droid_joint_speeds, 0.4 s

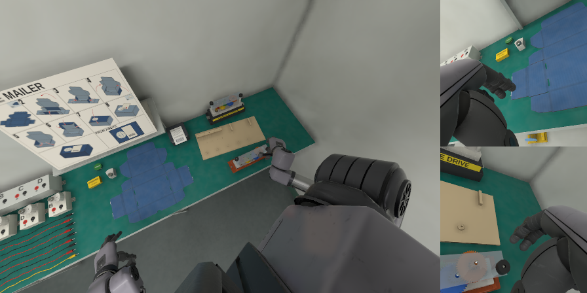R joints -49 21 128 -24 -71 86, 185 -419 975, 0 0 -100, 46 -89 0, 80, tips 15 0 124, 25 94 125, 5 94 125, -11 40 66, -27 38 60. L joints -20 24 124 14 -65 14, 381 348 1005, 0 0 -100, -100 0 0, 96, tips 15 12 123, 26 -105 124, 5 -106 125, -16 -106 122, -40 -102 103. Torso joints 642. Base. Camera 197 -42 1729, 24 -27 -93, -74 -67 0

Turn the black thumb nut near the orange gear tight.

[-0.25, 0.02, 0.20, -0.02, 0.38, -0.45, 0.00, 0.002, -0.020, -0.002, 0.002, 0.023, -0.003, 0.000, 0.021, 0.000, 0.000, 0.000, 0.000, 0.000, 0.000, 0.000, 0.00, 0.00, 0.00, 0.00, 0.00, 0.00, 0.00, 0.000, 0.000, 0.000, 0.000, 0.000, 0.000, 0.000, 0.000, 0.000, 0.000, 0.000, 0.000, 0.000, 0.000, 0.000, 0.000, 0.000, 0.000, 0.000]
